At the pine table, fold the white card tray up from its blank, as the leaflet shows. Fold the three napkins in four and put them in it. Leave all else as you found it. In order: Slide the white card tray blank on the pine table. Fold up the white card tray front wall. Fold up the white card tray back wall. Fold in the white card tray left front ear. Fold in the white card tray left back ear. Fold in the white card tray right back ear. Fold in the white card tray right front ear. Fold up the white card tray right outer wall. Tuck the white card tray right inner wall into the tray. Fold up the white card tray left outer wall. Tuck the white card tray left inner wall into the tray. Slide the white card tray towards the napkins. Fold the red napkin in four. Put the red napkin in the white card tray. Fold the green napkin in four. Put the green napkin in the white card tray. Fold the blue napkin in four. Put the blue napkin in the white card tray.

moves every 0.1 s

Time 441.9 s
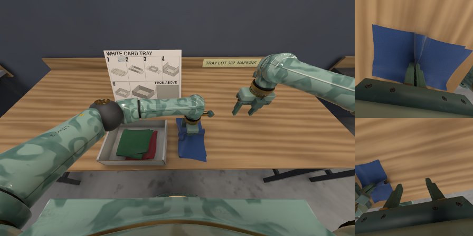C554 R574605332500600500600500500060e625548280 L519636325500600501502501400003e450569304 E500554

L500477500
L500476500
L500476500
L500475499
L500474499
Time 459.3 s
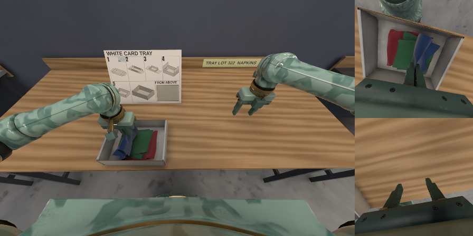C554 R574605332500600500600500500060e625548280 L450614312500600500400500500003e386568278 E500554

hold
L506503500
L513506500
L516507499
L516507499
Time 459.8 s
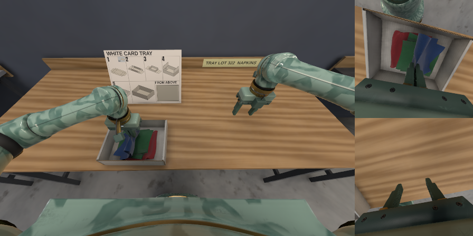C554 R574605332500600500600500500060e625548280 L455616312500600500400500500003e389570280 E500554

L515509500
L514511500
L514512499
L514514499
L514515499e513515500
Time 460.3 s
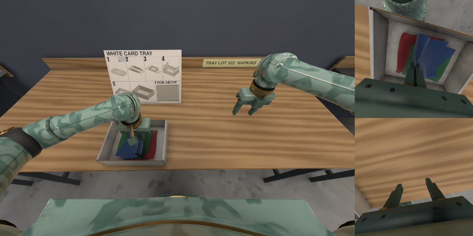C554 R574605332500600500600500500060e625548280 L463624312500600500400500500003e396575283 E500554

L513514500
L513514500
L513514499
L512513499
L511512500
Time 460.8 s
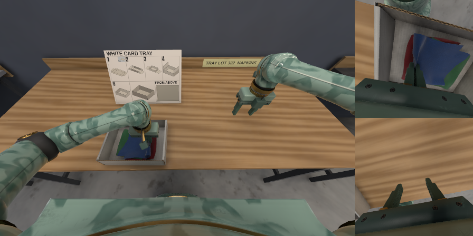C554 R574605332500600500600500500060e625548280 L470632312500600500400500499003e403582284 E500554

L511512499
L510512499
L505507500
hold
L500499499
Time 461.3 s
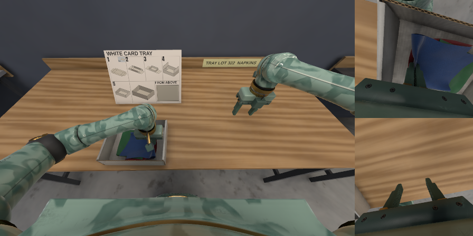C554 R574605332500600500600500500060e625548280 L474636312500600500400500499003e407585283 E500554

hold
hold
hold
L493486500
L485473500
L483468500
